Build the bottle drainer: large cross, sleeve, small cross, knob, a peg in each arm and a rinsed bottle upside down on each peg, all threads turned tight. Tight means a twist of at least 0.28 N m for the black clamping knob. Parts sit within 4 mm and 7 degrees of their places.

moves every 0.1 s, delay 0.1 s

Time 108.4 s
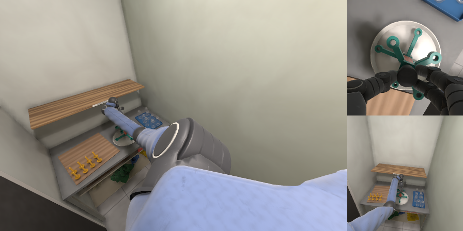C538 R371697464502600500592499461030t500475676i515528678m485527678e447642375 E423538

R499494495500487502500t500497499i500502499m500502499e495505490
R499495496501475501500t500496499i500502499m500503499
R501497497501462500500t500491500i500506499m500507500
R501497498500452500500t500491501i500505499m500507501
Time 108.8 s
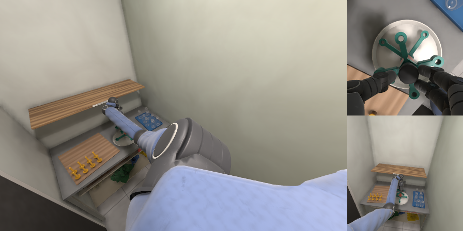C538 R371696463501600500599500488038t500471675i515534678m485530677e449646373 E423538

R501498497500447500500i500504500
R502498497501447501500t500496501i500501501m500503501
R503497497501447501500i500499501
R503497497501447500500
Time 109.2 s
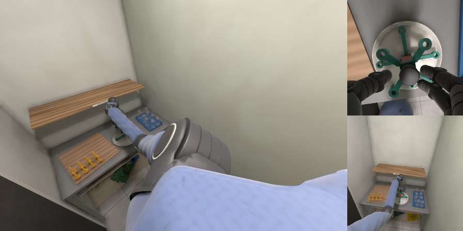C538 R371696463500600500577500564052t500463676i515538678m485536678e451652368 E423538

R503498498501447500500i500499500
R503498499500447500500
R503498499500447500500
R503498500501448500500
